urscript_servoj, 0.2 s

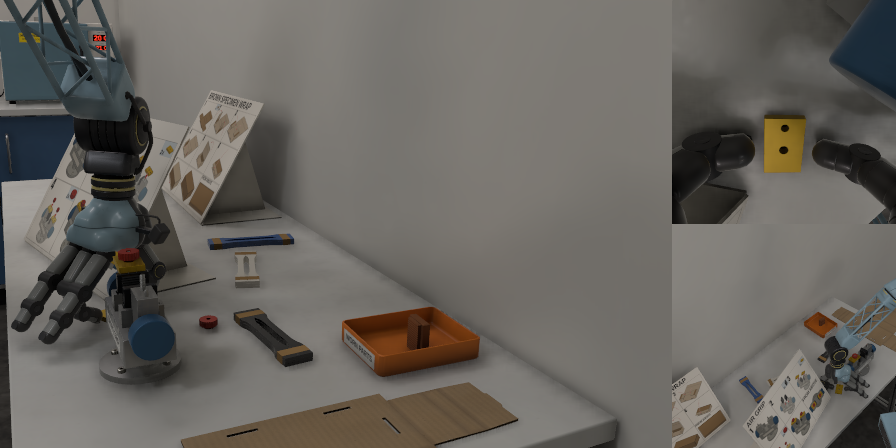R joints 7 57 56 123 -71 50 -150, 469 307 7, -3 -7 -100, -39 -92 7, 44, tips 0 -35 158, 30 125 157, 0 32 160, -30 125 157. Torso joints 503. Base. Camera 955 -534 399, -18 95 -26, 98 19 2
servoj([0.1257, 0.9969, 0.9766, 2.1532, -1.2435, 0.8673, -2.6097])
rq_move(182)
set_thumb([0.000, -0.035, 0.158])
set_index([0.030, 0.125, 0.157])
set_middle([0.000, 0.032, 0.160])
set_ring([-0.030, 0.125, 0.157])
set_torso([0.503])
set_base([0.000, 0.000, 0.0000])

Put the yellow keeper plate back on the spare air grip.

rq_move(201)
set_thumb([0.000, -0.028, 0.158])
set_middle([0.000, 0.027, 0.160])
set_base([0.000, 0.000, 0.0001])
